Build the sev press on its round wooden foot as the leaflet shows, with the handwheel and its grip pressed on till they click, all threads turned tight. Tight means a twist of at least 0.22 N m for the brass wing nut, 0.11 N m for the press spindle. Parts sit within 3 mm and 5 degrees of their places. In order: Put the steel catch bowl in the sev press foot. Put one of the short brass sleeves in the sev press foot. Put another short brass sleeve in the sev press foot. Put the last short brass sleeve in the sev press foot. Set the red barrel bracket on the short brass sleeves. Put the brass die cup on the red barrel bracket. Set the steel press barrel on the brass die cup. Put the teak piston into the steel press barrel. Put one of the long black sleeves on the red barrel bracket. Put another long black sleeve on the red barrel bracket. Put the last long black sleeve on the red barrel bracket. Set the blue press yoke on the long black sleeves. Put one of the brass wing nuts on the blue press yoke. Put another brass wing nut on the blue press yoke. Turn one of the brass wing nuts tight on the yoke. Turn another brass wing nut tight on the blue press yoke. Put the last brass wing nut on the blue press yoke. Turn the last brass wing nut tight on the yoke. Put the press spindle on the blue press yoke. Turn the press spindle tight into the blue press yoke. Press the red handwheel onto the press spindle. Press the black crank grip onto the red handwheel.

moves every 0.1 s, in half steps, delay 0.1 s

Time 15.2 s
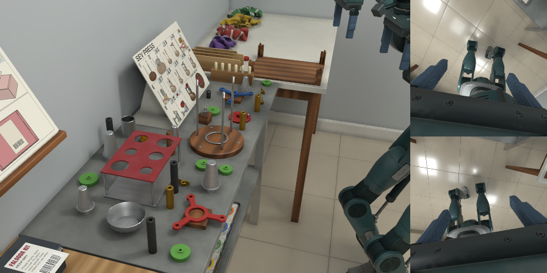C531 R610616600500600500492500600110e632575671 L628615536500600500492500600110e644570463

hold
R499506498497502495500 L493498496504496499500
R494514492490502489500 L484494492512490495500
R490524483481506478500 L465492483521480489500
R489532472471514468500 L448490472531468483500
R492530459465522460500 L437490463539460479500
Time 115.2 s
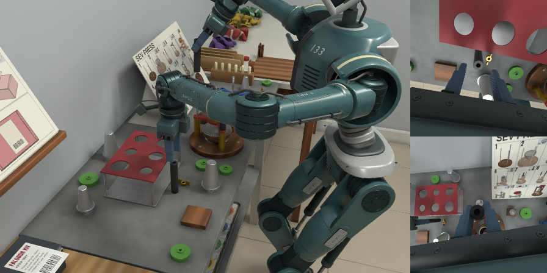C531 R491625580442581509514499599020e532592650 L479676509501600500531500595044e526611451

hold
hold
R500508500 L498510499
R500518500 L498524499
R500522500 L500538500
R500522500 L500546500
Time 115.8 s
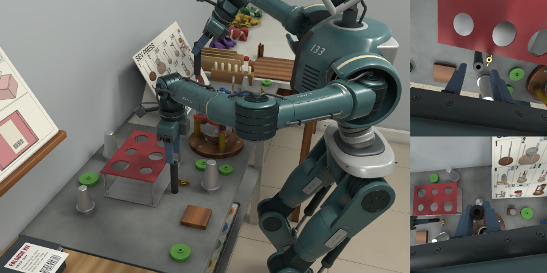C531 R491627580442581509514499599020e531593650 L479678509501600500531500595044e525613451

R500520500 L500546500500498500500
R500516500 L501540498
R500518500 L500530500
R501522498500498500500 L500520500
R501522498500484500500 L500508500
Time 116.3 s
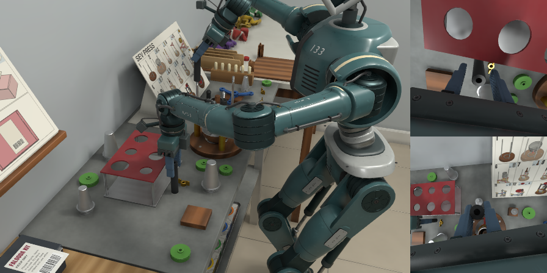C531 R491633580442581509514499599020e531596650 L479689509501600500530500595044e525619452

R501518498500468500500 L500502500500500500472
R501514498500458500500
R501514498500460500500e530518535
R500524500501494498500
R499536504501530498500
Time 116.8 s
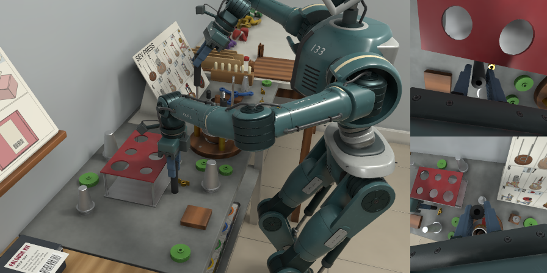C531 R491636580442581492486499599020e536601658 L479690509501600500530500595023e525619452

R499554504501542496500 L498502499500500500493
R499574504500538494500
R495570503499522498500
R498560499500508500500
R498564499e493522496
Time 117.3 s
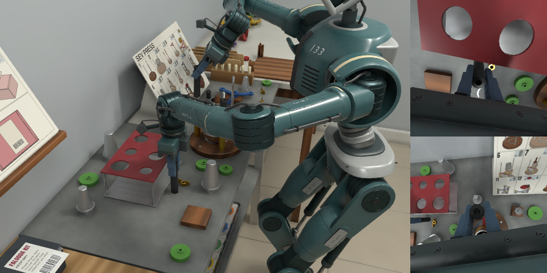C531 R491648581442581509513499599020e529604651 L479690509501600500530500595020e525619452

R500562500
R500548500
R500536500
R500522500
R500514500
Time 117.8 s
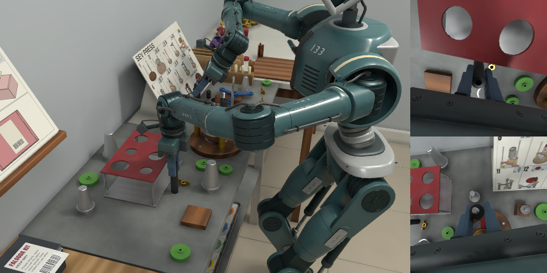C531 R491663581442581509513498599020e527610651 L479690509501600500530500595020e525619452

hold
hold
hold
hold
R500504500
R500510500
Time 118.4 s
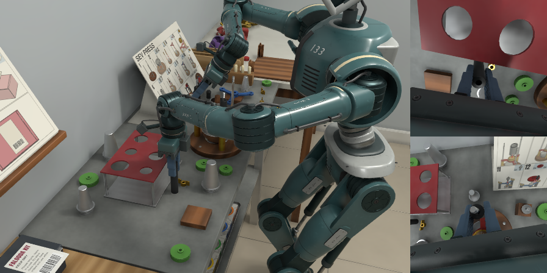C531 R491665581442581509513498599020e527611651 L479690509501600500530500595020e525619452

R500514500
R500520500
R500526500
R500530500
R500532500
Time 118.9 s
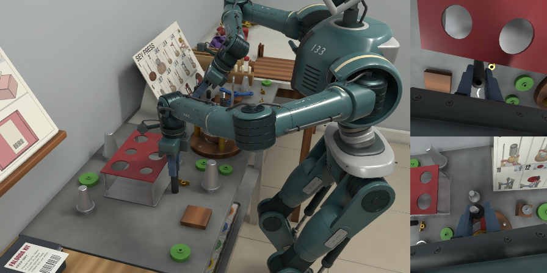C531 R491665581441580510514498599020e527612650 L479690509500600500530500595020e525619452

hold
hold
R502530499500500494512
hold
hold
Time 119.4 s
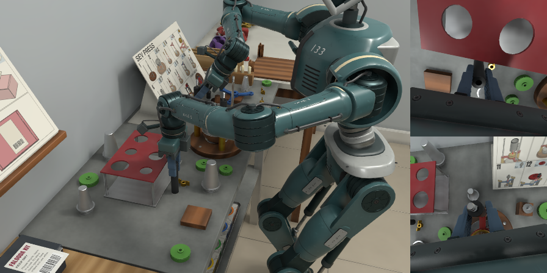C531 R491669581442581510514498599030e527613650 L479690509501600500530500595020e525619452

hold
L500494500
L498482499
R504494501e501500498 L498468499e500478500
R511484499e501488498 L500460500
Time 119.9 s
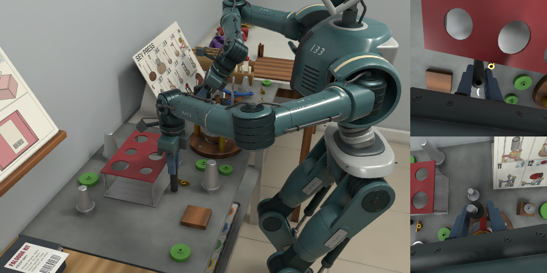C531 R491669581442581510514498599032e527614650 L479688509501600500530500595020e525618452

R521472497 L500450500
R530458496 L500440500e502468499
R532448496500500500520 L500424500
R532448496 L501406502
R522438495 L504398518
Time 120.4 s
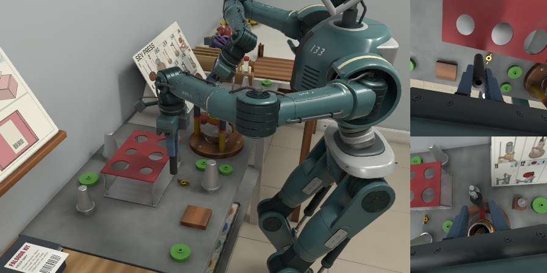C531 R498658580442581509514498599042e527609650 L479670509500600500530500595020e526610451

R509420498 L506404539
R503412505501496498500 L510422565e485456548
R505412514501492496500 L514442587e479462565
R511438530500486494500 L516456597e479472573
R518480550499474489500 L517464602e481476578
